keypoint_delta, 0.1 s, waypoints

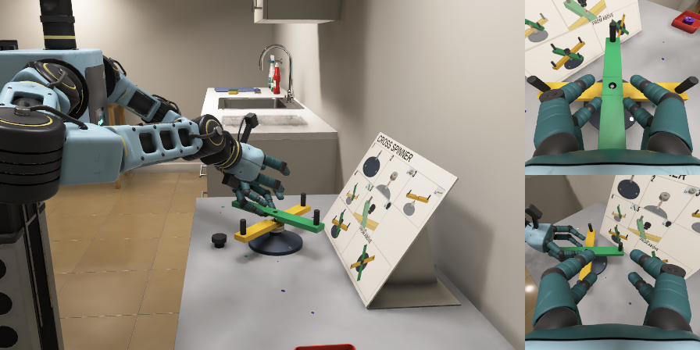R 16 272 894, 55 51 66, 77 0 -64, 46, tips 19 -31 131, 19 31 131, -19 31 131, -19 -31 131. L 16 400 1080, 66 52 -54, -64 1 -77, 46, tips 19 31 131, 19 -31 131, -19 -23 131, -19 23 131. Base. Camera 502, 0 29 96, 100 -1 0

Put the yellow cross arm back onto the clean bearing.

R499499500497501503504501497t500500500i500500500m500500500r500500500 L501507501495501495502501501t500500500i500500500m500514496r500486496 B500501500
